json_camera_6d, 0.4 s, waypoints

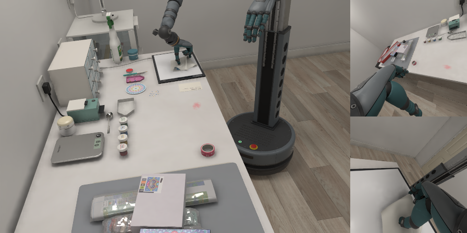R 49 -307 1624, 17 78 61, 73 -51 46, 45, tips 14 6 124, 15 89 126, 6 44 74, -10 41 66, -21 39 59. L 285 -301 1092, 9 81 58, 61 -50 61, 96, tips 15 12 123, 21 -106 124, 4 -106 125, -13 -107 122, -28 -104 102. Camera 1459, -9 -81 -58
{"right": {"position": [0.049, -0.307, 1.624], "rotation": [-0.668, -0.367, 0.648, 0.726, -0.514, 0.457], "gripper": 0.045, "thumb": [0.014, 0.006, 0.124], "index": [0.015, 0.089, 0.126], "middle": [0.006, 0.044, 0.074], "ring": [-0.010, 0.041, 0.066], "little": [-0.021, 0.039, 0.059]}, "left": {"position": [0.285, -0.301, 1.092], "rotation": [-0.785, -0.300, 0.541, 0.613, -0.501, 0.611], "gripper": 0.096, "thumb": [0.015, 0.012, 0.123], "index": [0.021, -0.106, 0.124], "middle": [0.004, -0.106, 0.125], "ring": [-0.013, -0.107, 0.122], "little": [-0.028, -0.104, 0.102]}}

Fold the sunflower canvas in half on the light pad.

{"right": {"position": [0.045, -0.307, 1.626], "rotation": [-0.667, -0.362, 0.652, 0.726, -0.516, 0.456], "gripper": 0.046, "thumb": [0.016, 0.004, 0.125], "index": [0.015, 0.089, 0.126], "middle": [0.006, 0.044, 0.074], "ring": [-0.010, 0.041, 0.065], "little": [-0.022, 0.040, 0.059]}, "left": {"position": [0.285, -0.301, 1.092], "rotation": [-0.785, -0.300, 0.541, 0.613, -0.501, 0.611], "gripper": 0.096, "thumb": [0.015, 0.012, 0.123], "index": [0.021, -0.106, 0.124], "middle": [0.004, -0.106, 0.125], "ring": [-0.013, -0.107, 0.122], "little": [-0.028, -0.104, 0.102]}}
